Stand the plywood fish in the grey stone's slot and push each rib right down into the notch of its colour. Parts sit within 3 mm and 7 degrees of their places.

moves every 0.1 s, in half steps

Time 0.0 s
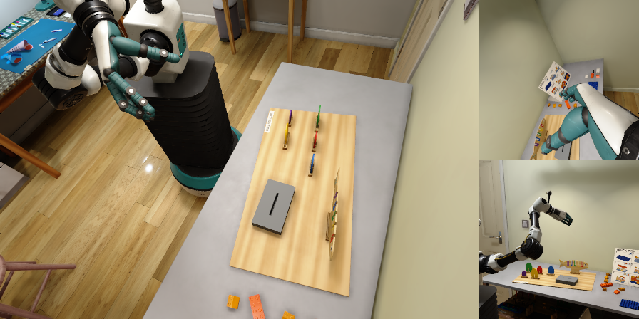C557 R455573340582553481468516407096t515488623i521606624m504606625r487607622l472604602e367601385

R502496504
B500498500
R499496503 B499493500
B498485500
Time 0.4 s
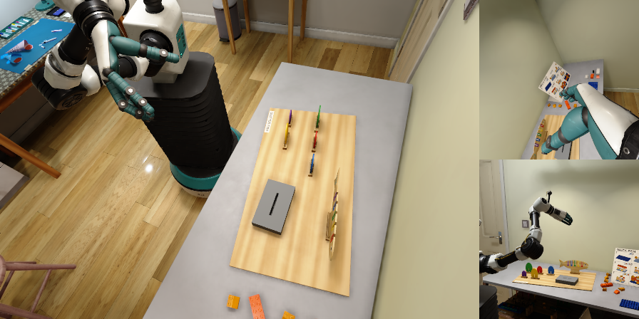C557 R455573339582553481468516407096t515488623i521606624m504606625r487607622l472604602e366601384

B498478501
B497471501
B496465501
B496461501
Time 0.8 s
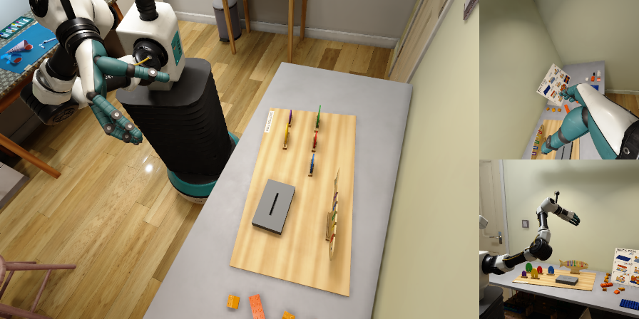C557 R452573325582553481468516407096t515488623i521606624m504606625r487607622l472604602e364602372

B496458501
B495456501
B495454501
B495453501
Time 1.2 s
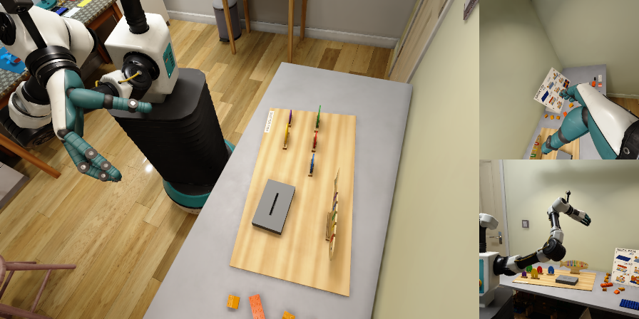C557 R447573307582553481468516407096t515488623i521606624m504606625r487607622l472604602e358601354

B495455501
B495458501
B496461501
B497466501
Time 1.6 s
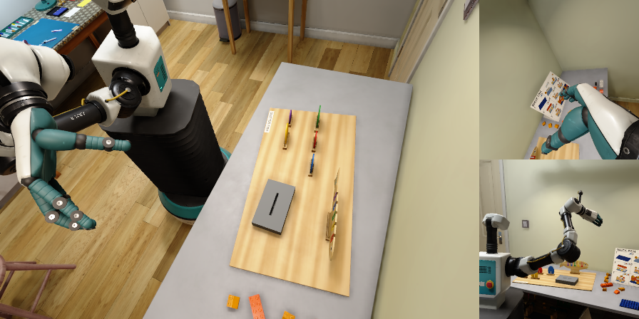C557 R442573292583553481468516407096t515488623i521606624m504606625r487607622l472604602e353601336

B497472501
B498478500
B498485500
B499492500
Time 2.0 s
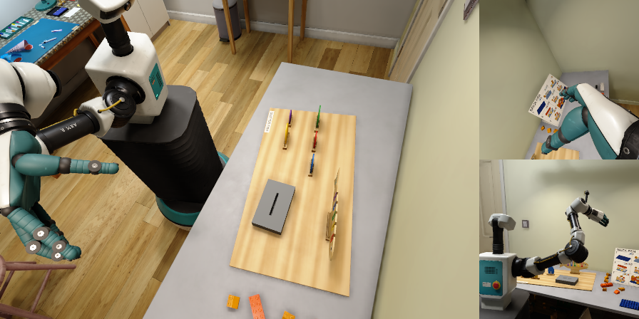C557 R440573282583553482469516407096t515488623i521606624m504606625r487607622l472604602e351601327

hold
hold
hold
hold
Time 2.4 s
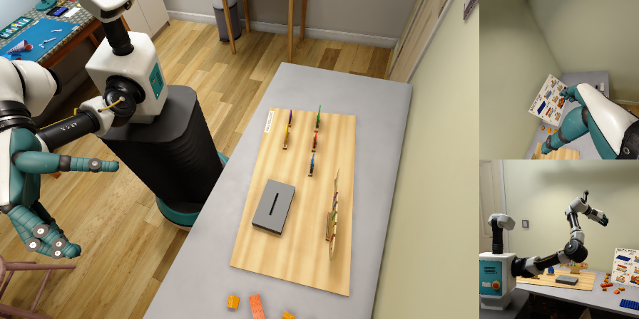C557 R440573283583553481469516406096t515488623i521606624m504606625r487607622l472604602e351601326

hold
hold
hold
hold
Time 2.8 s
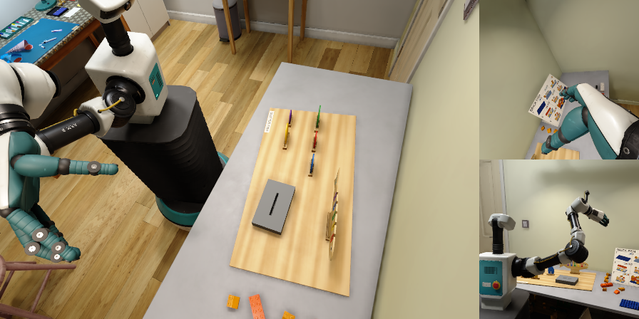C557 R440573282583553482469516406096t515488623i521606624m504606625r487607622l472604602e351601326

hold
R500496500
R500498496500498500500
R500500489500496500500
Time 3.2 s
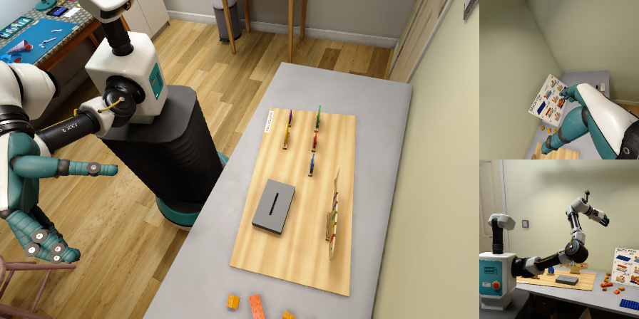C557 R440573281583553482469516406096t515488623i521606624m504606625r487607622l472604602e351602325

R499500483499494498500
R499500477501494497500
R499504472501492497500
R499508468501490497500
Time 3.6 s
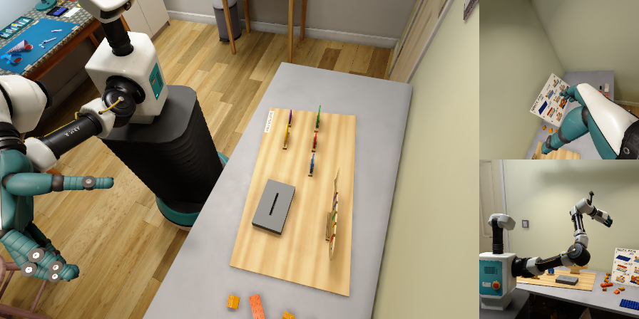C557 R440574276584552487475517405096t515488623i521606624m504606625r487607622l472604602e353606322

R503512462499488498500
R505516455499488498500
R510524452499486498500
R514530451499486498500
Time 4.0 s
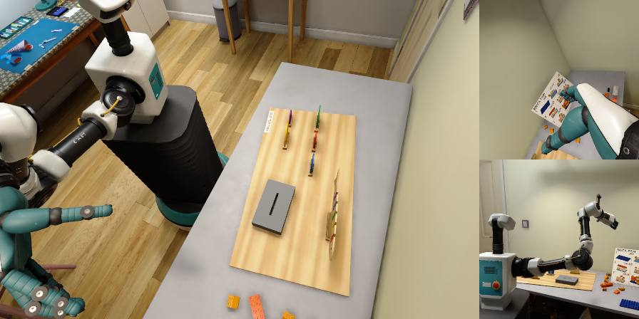C557 R441579266586551495484518403096t515488623i521606624m504606625r487607622l472604602e360615317

R522538450499484498500
R531544450500482500500
R540552451500480500500
R549560456498478501500e580556484
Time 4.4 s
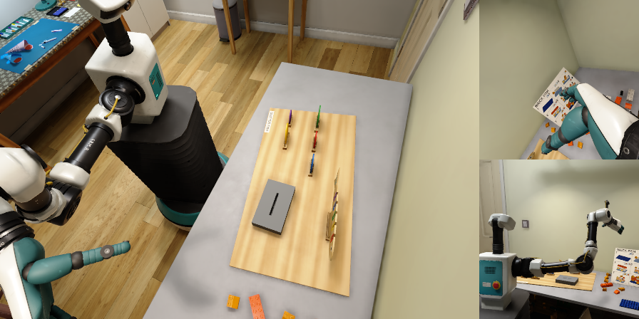C557 R448589256586551507497518402096t515488623i521606624m504606625r487607622l472604602e371626312

R563566463499476503500e594562487
R575570471497474503500e594550496
R586572482496472506500
R595576495494470507500
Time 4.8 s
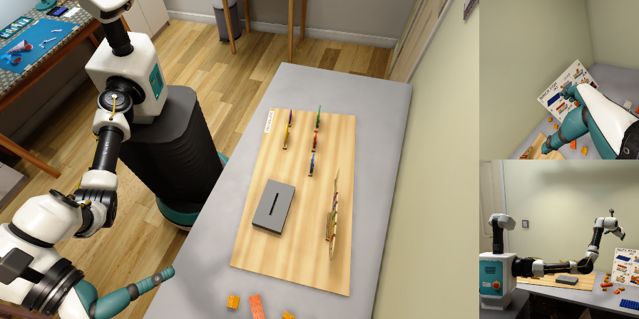C557 R463605251581553523516516403096t515488623i521606624m504606625r487607622l472604602e391637311

R607574512492468508500
R612572525490466508500
R618568539490464508500
R625564556489462509500
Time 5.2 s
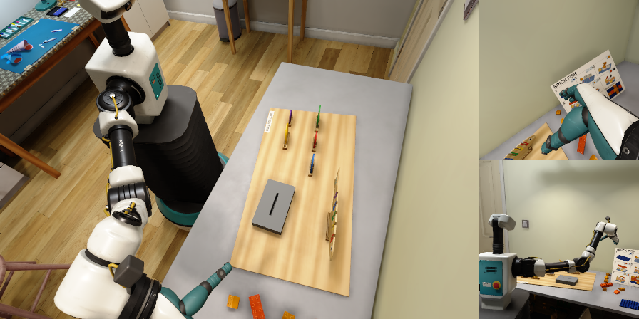C557 R487620257570560538539512409096t515488623i521606624m504606625r487607622l472604602e411641315

R624556569486462508500
R626548584484458509500
R619538593482458508500
R615532604482458508500
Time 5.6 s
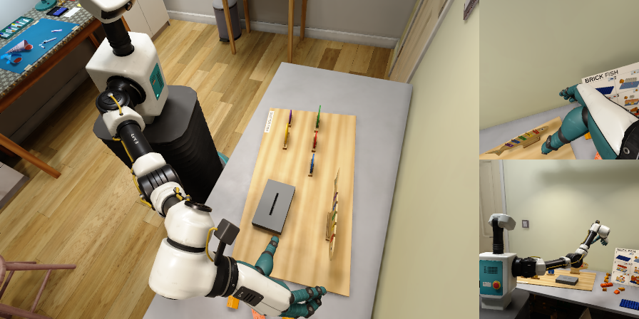C557 R512631274553569550564506423096t515488623i521606624m504606625r487607622l472604602e430640325

R606526609479458507500
R597518613479458507500
R587512615478460505500
R575508612480462504500
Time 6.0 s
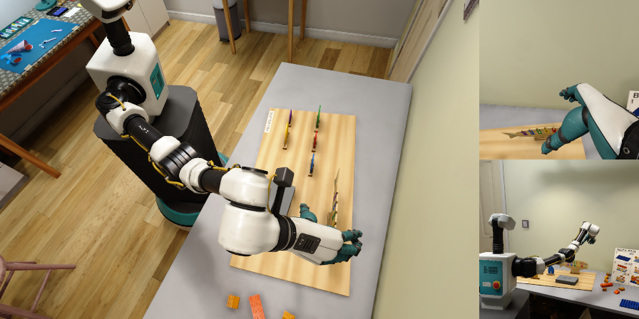C557 R529635293537577552581500442096t515488623i521606624m504606625r487607622l472604602e444636336

R565506609480464504500
R556500602480466504500
R546500595482470503500
R539496588483472501500
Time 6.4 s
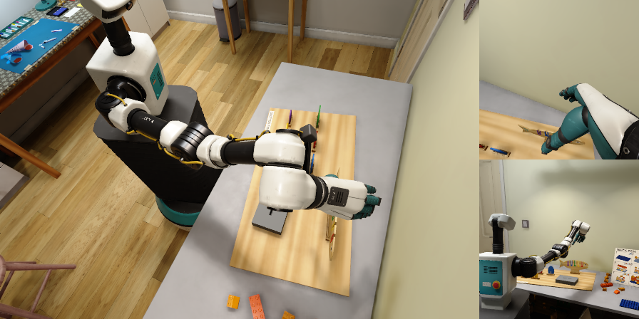C557 R542637316521585548594496466096t515488623i521606624m504606625r487607622l472604602e453630347

R529498575485476500500
R522496562487480501500
R515496550492486501500
R507494538494490500500
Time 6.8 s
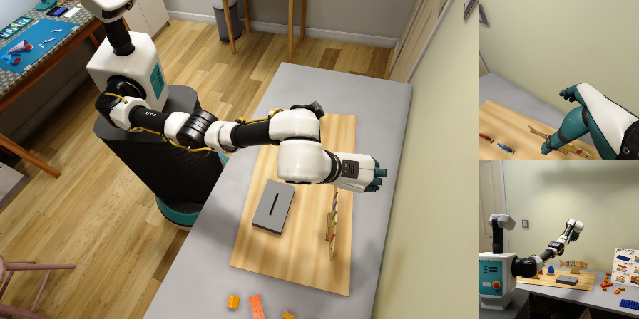C557 R547637327515589543598494479096t515488623i521606624m504606625r487607622l472604602e457627354

R501498523496494500500
hold
hold
R497496503
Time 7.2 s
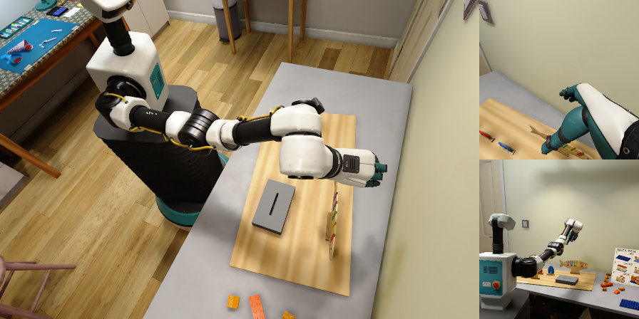C557 R548637329514590542598494481096t515488623i521606624m504606625r487607622l472604602e457627355

hold
hold
hold
Ri501500500r500494501l500499501
Ri502500500m501500500r500467498l502482507
